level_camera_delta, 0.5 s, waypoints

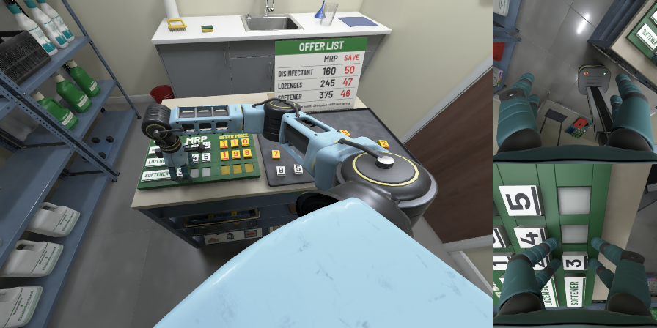R -215 490 318, 0 100 0, 12 0 -99, 45, tips 19 -31 131, 19 31 131, -19 30 131, -19 -31 131. L -478 251 73, 0 100 0, 77 0 64, 112, tips 19 66 131, 19 -66 131, -19 -66 131, -19 66 131. Base. Head -40 54. Camera 528, 0 81 58, 100 0 0

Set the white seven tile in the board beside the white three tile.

R527470502500500500501t500500500i500500500m500500500r500500500 L500500500 B500500500
